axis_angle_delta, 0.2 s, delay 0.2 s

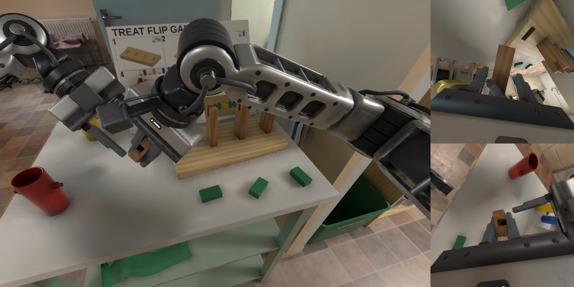R 371 101 138, 15 57 -81, 48 68 56, 18. L 420 126 137, -24 -60 -76, 56 -73 40, 58. Base. Camera 123 -7 377, 74 -6 -67, -9 -100 0

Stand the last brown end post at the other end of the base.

right position: 1.3 -0.9 2.5; rotation: 0.20 0.48 -0.85 10.6; gripper: 0.8
left position: 0.9 3.6 2.4; rotation: 0.25 -0.89 -0.38 14.5
base: 0.0 0.0 0.0
